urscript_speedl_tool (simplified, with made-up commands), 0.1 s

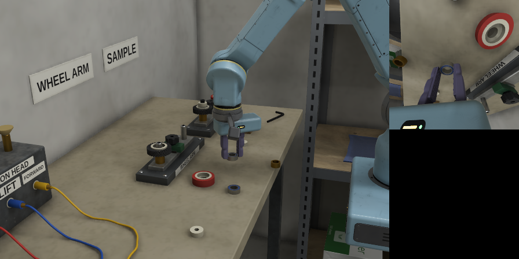R 64 440 985, -1 100 0, -95 -1 -30, 26. Camera 1337, -1 36 93, 100 3 0

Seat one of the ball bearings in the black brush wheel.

speedl(in_tool([-0.043, 0.197, -0.138, 0.00, 0.00, 0.00]), a=5)
rq_move(255)
